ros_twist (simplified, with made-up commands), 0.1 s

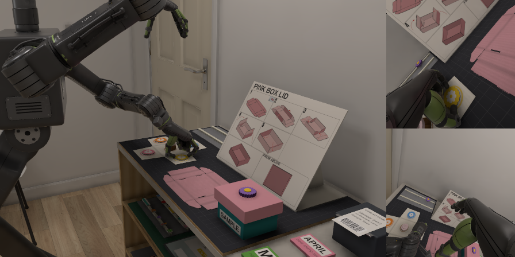R 422 62 1245, 0 0 -100, 100 0 0, 96, tips 15 -12 123, 21 106 124, 4 106 125, -13 107 122, -28 104 102. L 471 58 810, 1 0 -100, -99 11 -1, 26, tips 17 -18 108, 16 -73 108, 6 -45 63, -10 -43 56, -22 -42 51. Base. Camera 168 -1205 1362, 25 91 -32, 96 -26 0

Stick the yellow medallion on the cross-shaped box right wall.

right_twist: {linear: {x: 0.004, y: -0.001, z: -0.002}, angular: {x: 0.00, y: 0.00, z: 0.00}}
right_gripper: {position: 0.096}
right_thumb: {thumb_x: 0.000, thumb_y: 0.000, thumb_z: 0.000}
right_index: {index_x: 0.000, index_y: 0.000, index_z: 0.000}
right_middle: {middle_x: 0.000, middle_y: 0.000, middle_z: 0.000}
right_ring: {ring_x: 0.000, ring_y: 0.000, ring_z: 0.000}
right_little: {little_x: 0.000, little_y: 0.000, little_z: 0.000}
left_twist: {linear: {x: 0.000, y: 0.000, z: 0.064}, angular: {x: 0.00, y: 0.00, z: 0.00}}
left_gripper: {position: 0.033}
left_thumb: {thumb_x: -0.001, thumb_y: 0.015, thumb_z: 0.015}
left_index: {index_x: -0.006, index_y: -0.016, index_z: 0.000}
left_middle: {middle_x: 0.000, middle_y: 0.000, middle_z: 0.000}
left_ring: {ring_x: 0.000, ring_y: 0.000, ring_z: 0.000}
left_little: {little_x: 0.000, little_y: 0.000, little_z: 0.000}
cmd_vel: {linear: {x: 0.000, y: 0.000}, angular: {z: 0.00}}
